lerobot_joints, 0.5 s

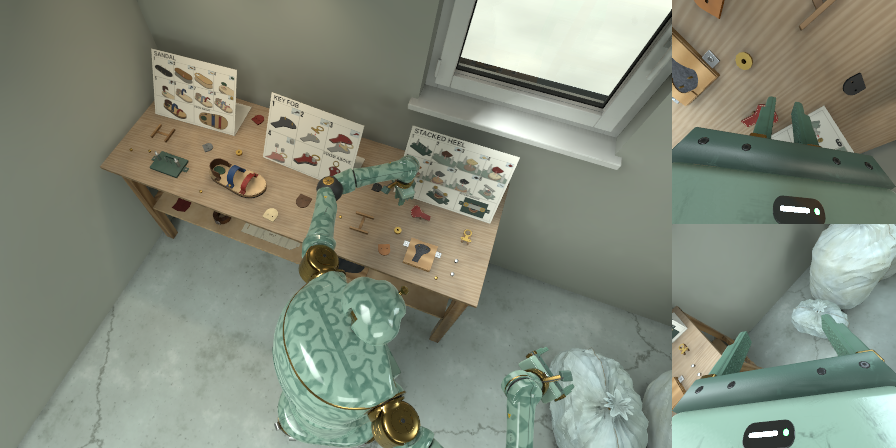R joints 85 67 -56 127 -156 93 28, 566 -304 327, 82 0 -58, 1 -100 0, 99. L joints 77 63 -65 78 116 -113 43, 527 473 114, -2 0 -100, 11 99 0, 24. Torso joints 266. Base. Camera -76 -262 1589, 20 44 -88, 91 -42 -1
{"right_j1.pos": 85.0, "right_j2.pos": 67.1, "right_j3.pos": -56.1, "right_j4.pos": 126.5, "right_j5.pos": -156.5, "right_j6.pos": 92.7, "right_j7.pos": 27.6, "right_grip.pos": 90, "left_j1.pos": 77.3, "left_j2.pos": 63.2, "left_j3.pos": -65.1, "left_j4.pos": 78.1, "left_j5.pos": 116.4, "left_j6.pos": -113.1, "left_j7.pos": 43.3, "left_grip.pos": 22, "t1.pos": 265.6, "forward.pos": 0.0, "left.pos": 0.0, "turn_left.pos": 0.0}

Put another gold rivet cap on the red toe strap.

{"right_j1.pos": 84.9, "right_j2.pos": 67.2, "right_j3.pos": -56.2, "right_j4.pos": 126.5, "right_j5.pos": -156.5, "right_j6.pos": 92.6, "right_j7.pos": 27.6, "right_grip.pos": 90, "left_j1.pos": 77.3, "left_j2.pos": 63.2, "left_j3.pos": -65.1, "left_j4.pos": 78.3, "left_j5.pos": 116.4, "left_j6.pos": -113.0, "left_j7.pos": 43.4, "left_grip.pos": 22, "t1.pos": 265.7, "forward.pos": 4.0, "left.pos": -9.2, "turn_left.pos": -2.4}
